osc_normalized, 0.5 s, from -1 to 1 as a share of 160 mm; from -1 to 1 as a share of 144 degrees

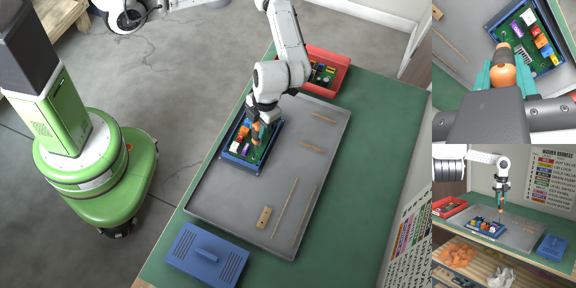R 734 -109 200, -3 -4 -100, -77 64 -1, 31. Base. Camera 770 -750 1187, -13 49 -86, 97 24 -1

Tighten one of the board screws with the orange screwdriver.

[0.014, -0.027, -0.001, 0.001, 0.001, -0.388, 1.00, 0.000, 0.000, 0.000]
